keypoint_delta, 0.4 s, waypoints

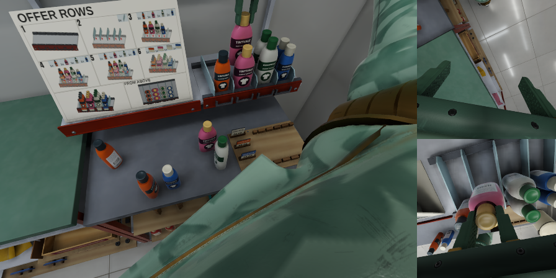R 105 258 592, 0 100 0, 97 0 25, 29. L -474 103 -104, -1 100 0, -40 0 -92, 110. Base. Head -41 56. Camera 1453, 0 83 55, 100 0 0

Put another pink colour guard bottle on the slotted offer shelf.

R503511499528499507472499493 L499500500 B500500500
